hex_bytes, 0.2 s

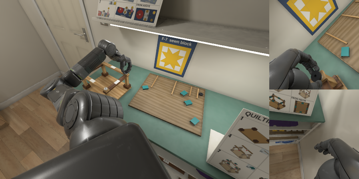R 430 414 -278, -24 97 -8, 92 26 30, 96, tips 15 -12 123, 21 106 124, 4 106 125, -13 107 122, -28 104 102. L -60 449 608, 0 100 -1, -68 -1 -73, 20, tips 16 -30 124, 24 -65 125, 6 -65 125, -9 -40 61, -21 -39 55. Base. Head 62 46. Camera 617, 0 72 70, 100 0 0

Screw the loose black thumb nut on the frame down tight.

8008008008008008000008008008008008008008008008008008008008008008007F97FE7F67F97FFD15F1A8008008008008008008008008008018017EF7FE8007F4800800800800800
